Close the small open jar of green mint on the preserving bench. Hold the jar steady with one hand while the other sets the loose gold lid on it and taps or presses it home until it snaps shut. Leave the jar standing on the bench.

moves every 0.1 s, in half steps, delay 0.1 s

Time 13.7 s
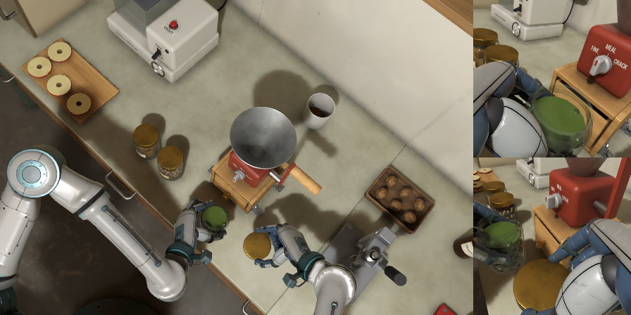C569 R542759292441581499498500600033t519510623i518583623m507532570r492529565l483531556e535712191 L516769309570564531540501409064t515492623i521413623m503414623r487415620l473416606e429709316

L523554475
L513548485500502500500
L504540492500502500500
L500530498
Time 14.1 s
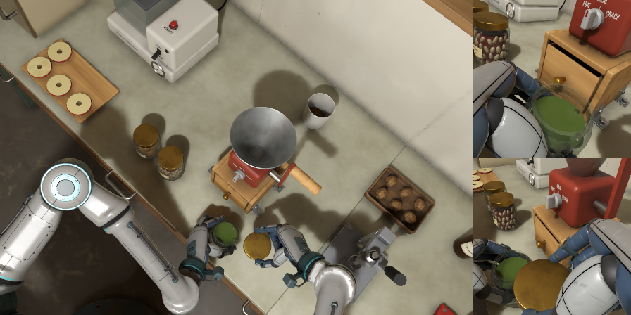C569 R542759292441581499498500600033t519510623i518583623m507532570r492529564l483531556e535712191 L522782303571564530539500408064t515492623i521413623m503414623r487415620l473416606e440716313

L500522500
L502518500t497455485m501517497
hold
Lt495455485
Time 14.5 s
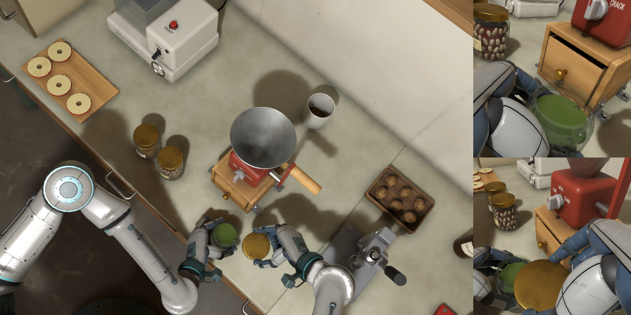C569 R541759291442581499499500600033t519510623i518583623m507532570r492529564l483531556e535712191 L522784302572563530539500408064t520491623i521411623m504414623r488416620l473416606e441718313

Lt499455485i499522500m500516497r500506500
hold
R504502502
R506504504
R506504504
